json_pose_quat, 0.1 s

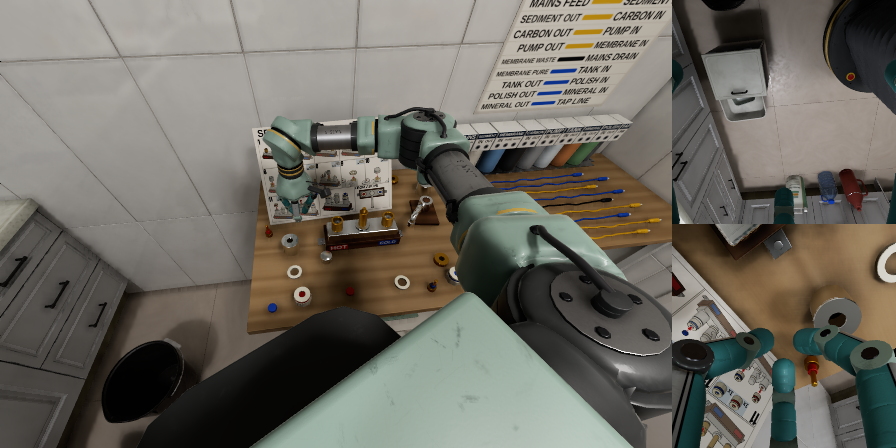R 558 -206 119, 2 -2 -100, -5 100 -2, 17, tips 0 -17 146, 14 8 146, -14 8 146. L 345 385 337, 0 0 -100, 0 -100 0, 142, tips 0 82 147, 71 -41 147, -71 -41 147. Base. Head -32 50. Camera 92 -39 651, 54 -34 -77, -53 -85 0
{"right": {"position": [0.558, -0.206, 0.119], "rotation": [0.012, -0.024, 1.000, -0.010], "gripper": 0.017, "thumb": [0.000, -0.017, 0.146], "index": [0.014, 0.008, 0.146], "middle": [-0.014, 0.008, 0.146]}, "left": {"position": [0.345, 0.385, 0.337], "rotation": [0.000, 1.000, 0.000, -0.001], "gripper": 0.142, "thumb": [0.000, 0.082, 0.147], "index": [0.071, -0.041, 0.147], "middle": [-0.071, -0.041, 0.147]}, "base": [0.000, 0.000, 0.000], "head": [-0.554, 0.874]}

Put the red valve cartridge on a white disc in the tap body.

{"right": {"position": [0.600, -0.150, 0.104], "rotation": [0.007, -0.024, 1.000, -0.002], "gripper": 0.020, "thumb": [0.000, -0.018, 0.146], "index": [0.015, 0.009, 0.147], "middle": [-0.016, 0.009, 0.147]}, "left": {"position": [0.344, 0.386, 0.337]}}
